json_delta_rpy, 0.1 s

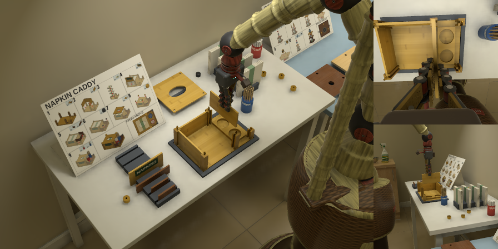R 429 268 198, 0 0 -100, 30 -96 0, 5. Base. Camera -621 863 1447, 61 -25 -75, -38 -92 0

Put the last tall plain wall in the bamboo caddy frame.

{"arm": {"position": {"x": -0.6, "y": 0.4, "z": -2.4}, "rotation": {"roll": -0.1, "pitch": 0.0, "yaw": -0.3}, "grip": 0.00}}
